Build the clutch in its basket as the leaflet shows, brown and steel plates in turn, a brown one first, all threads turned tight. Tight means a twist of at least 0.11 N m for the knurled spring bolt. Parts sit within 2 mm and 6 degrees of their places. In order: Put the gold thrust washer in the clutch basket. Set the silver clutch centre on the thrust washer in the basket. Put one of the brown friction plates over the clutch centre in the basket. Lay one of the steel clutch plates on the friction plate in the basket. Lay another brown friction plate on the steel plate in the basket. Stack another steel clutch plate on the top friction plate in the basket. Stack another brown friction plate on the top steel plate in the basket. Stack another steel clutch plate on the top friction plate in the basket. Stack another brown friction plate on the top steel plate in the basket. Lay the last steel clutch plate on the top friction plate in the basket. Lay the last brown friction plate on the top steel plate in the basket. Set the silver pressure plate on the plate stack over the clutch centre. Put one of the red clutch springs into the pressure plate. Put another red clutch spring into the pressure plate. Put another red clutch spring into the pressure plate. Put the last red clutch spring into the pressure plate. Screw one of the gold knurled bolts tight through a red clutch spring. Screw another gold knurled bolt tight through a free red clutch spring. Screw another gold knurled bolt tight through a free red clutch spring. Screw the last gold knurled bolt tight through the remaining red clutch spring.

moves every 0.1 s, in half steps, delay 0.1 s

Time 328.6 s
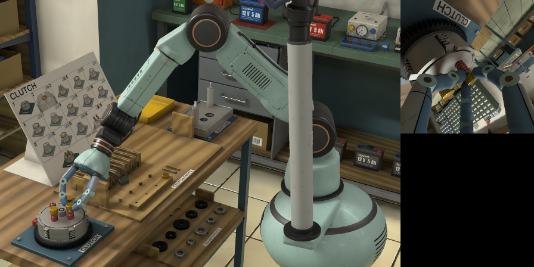C527 R426735608459566437474425438014t500489644i517508646m485506645e508627645

R500502500
hold
Rt500501500
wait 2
Ri494498498m506499498
Rt500500499i499500500m501500500
Rt500498500i502501500m498501500
Rt500495500i503502500m497502500
Ri503502500m497502500
hold
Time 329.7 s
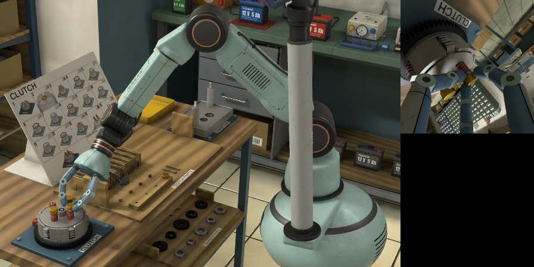C527 R426735608459566437474426438021t500485644i519509646m483508646e508627645

Rt500496501i500501500m499502500
Rt500495502m499502500
Rt500495502i499501500
Rt500496501m499502500
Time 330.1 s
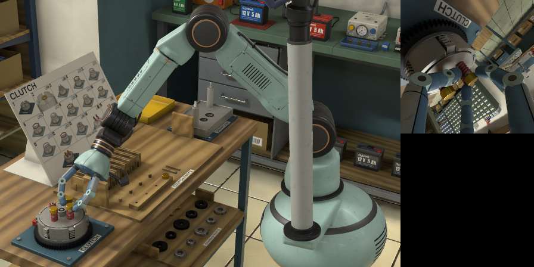C527 R426735608459566437474426438027t500480646i520511646m481510646e508627645

Rm499501501
hold
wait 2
R500498500504500496500t500502500i497498499m504498499
R500494498515500489500t500505498i493496497m508496496
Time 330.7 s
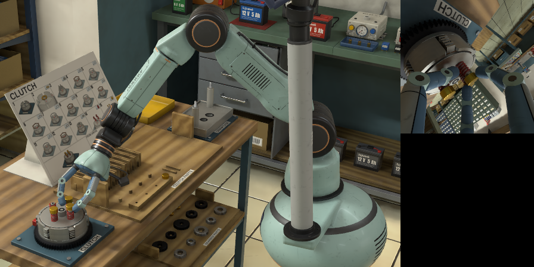C527 R426735608459567438473427438029t500478646i519511646m480511647e508626645

R500488496523500484500t500500501i500500501m500501500
R500484496531500480500t500498501
R498482498536500476500i503502501
R496480498538500477500i501501500
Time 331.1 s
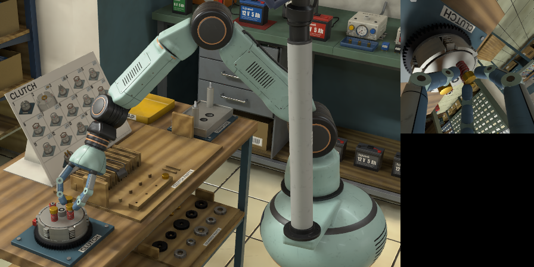C527 R426732608470584454465446424028t500478647i519511647m481511646e511623640

R496484500535494480500t500501500m500499500
R498490500529482488500t500501500i499500500
R498496498524466494500
R498496496522450498500
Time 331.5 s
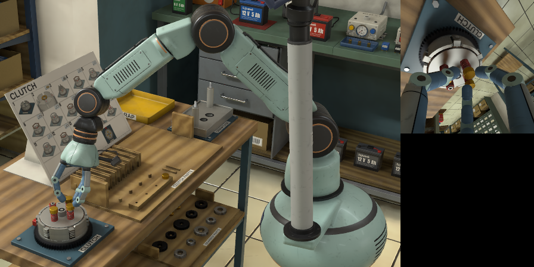C527 R425730608484594470472467410028t500479647i519511647m481511646e509624635

R496496496522440499500
R498498494522438501500
R498496494522436501500
R498498494522438499500
